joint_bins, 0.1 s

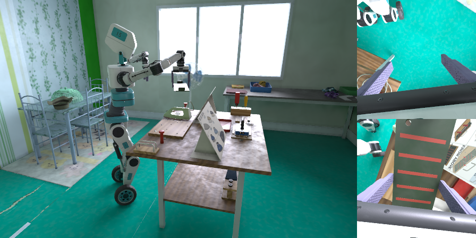R joints 116 46 -95 81 -74 107 -37, 498 -299 338, 0 0 -100, 95 -30 0, 120. L joints 137 76 -110 117 -68 108 -137, 336 360 310, -1 0 -100, 0 100 0, 128. Torso joints 382. Base. Camera -147 -2061 679, 32 89 -32, 94 -33 0

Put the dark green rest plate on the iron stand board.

128 128 128 128 128 128 129 218 128 128 128 128 128 128 128 255 128 131 128 118
